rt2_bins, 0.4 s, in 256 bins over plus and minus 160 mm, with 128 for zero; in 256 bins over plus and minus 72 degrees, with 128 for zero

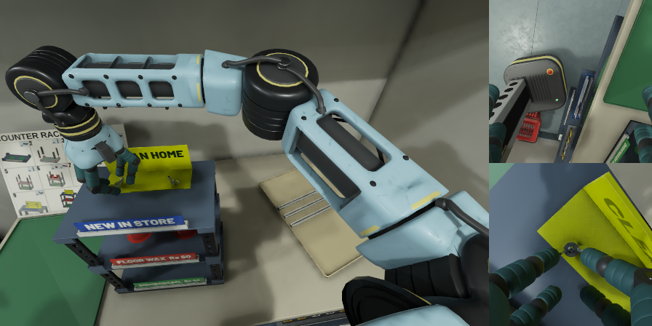R 526 18 1223, 6 -2 -100, 38 -93 4, 16, tips 19 -16 131, 19 16 131, -19 16 131, -19 -16 131. L 333 402 1121, -1 -9 -100, 99 -17 0, 112, tips 19 66 131, 19 -66 131, -19 -66 131, -19 66 131. Base. Head -32 44. Camera 123 -41 1576, 61 -38 -70, -53 -85 0

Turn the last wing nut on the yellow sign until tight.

0 132 124 115 116 123 170 219 128 128 128 128 128 128 128 128 128 128 128 128 128 128 128 128 128 128 0 128 128 128 128 128 128 128 128 128 128 128 128 128 128 128 128 128
